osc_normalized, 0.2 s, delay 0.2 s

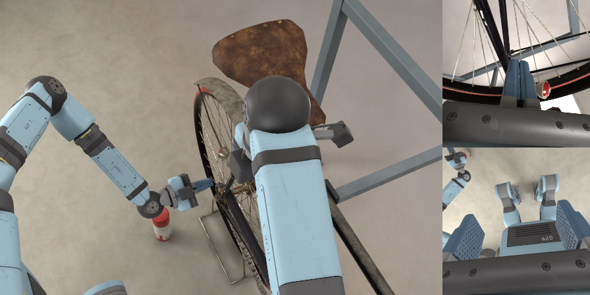R 511 23 1146, 0 0 -100, 0 -100 0, 94. L 582 376 542, 100 0 -1, 0 81 58, 0. Camera 299 -262 1751, 25 50 -83, 91 -42 3

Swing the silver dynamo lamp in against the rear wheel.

[0.000, 0.000, 0.000, 0.000, 0.000, 0.000, -1.00, 0.018, -0.034, 0.214, -0.238, -0.002, 0.001, 0.99]
